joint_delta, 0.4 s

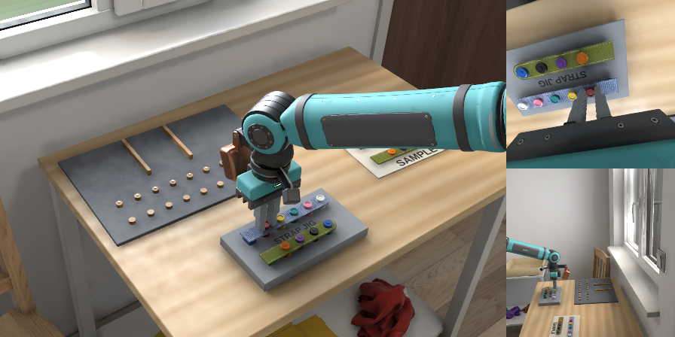R joints -6 -6 119 0 67 23, 563 53 56, 0 0 -100, 30 95 0, 15. Base. Camera 91 809 923, 43 -64 -64, -81 -59 4

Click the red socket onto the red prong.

R499501502500497501485 B500500500
